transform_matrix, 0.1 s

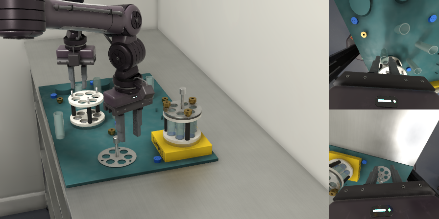R 450 -334 132, -1 0 -100, -94 -34 1, 35. L 398 75 103, 0 0 -100, 93 -36 0, 25. Base. Camera 173 -1420 748, 29 85 -44, 95 -32 0
right matrix: 0.341 -0.940 -0.007 0.450 -0.940 -0.341 0.001 -0.334 -0.004 0.006 -1.000 0.132; gripper: 0.035
left matrix: 0.357 0.934 -0.001 0.398 0.934 -0.357 -0.003 0.075 -0.003 0.000 -1.000 0.103; gripper: 0.025
base: 0.000 0.000 0.000

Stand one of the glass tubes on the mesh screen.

right matrix: 0.342 -0.940 -0.007 0.450 -0.940 -0.342 0.001 -0.334 -0.003 0.006 -1.000 0.132
left matrix: 0.357 0.934 0.000 0.399 0.934 -0.357 -0.005 0.074 -0.005 0.002 -1.000 0.108; gripper: 0.016
